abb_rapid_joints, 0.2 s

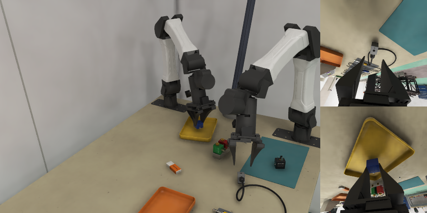R joints 59 -4 128 38 90 -1, 199 -66 35, 16 27 -95, -87 50 0, 28. L joints 19 7 110 42 108 42, 405 209 71, 43 18 -89, -44 90 -3, 46. Camera 1158 494 648, -71 -56 -43, -59 80 -6
T_ROB_R: MoveAbsJ [59.5,-4.1,128.2,37.6,90.0,-0.5], vmax, fine, tool0;
T_ROB_R: g_MoveTo 28.3;
T_ROB_L: MoveAbsJ [18.6,6.8,109.7,42.0,107.8,41.6], vmax, fine, tool0;
T_ROB_L: g_MoveTo 46.3;

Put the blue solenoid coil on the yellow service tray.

T_ROB_R: MoveAbsJ [59.4,-3.2,129.9,35.0,89.9,-0.5], vmax, fine, tool0;
T_ROB_R: g_MoveTo 18.3;
T_ROB_L: MoveAbsJ [20.4,4.1,106.0,48.8,108.8,43.4], vmax, fine, tool0;
